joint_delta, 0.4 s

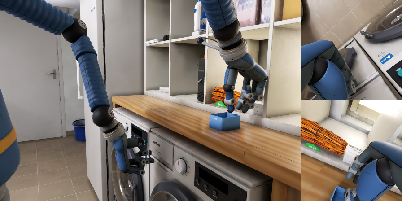R joints 104 -13 18 51 130 20 -120, 925 44 1005, 1 17 -99, 100 -4 0, 28, tips 26 48 198, 42 102 200, 11 102 200, -19 65 107. L joints 77 32 37 94 8 41 121, 684 309 728, 94 -9 -34, 33 -7 94, 0, tips 38 -71 129, 32 -77 199, 10 -70 120, -18 -64 107. Torso joints 431. Camera 231 -592 1162, 45 88 -15, 89 -45 0

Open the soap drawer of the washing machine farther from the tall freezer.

R485499505495490489493501t500500501i500500500m500500500r500500500 L509488499471524473488500t500500500i500501500m500500500r500500500
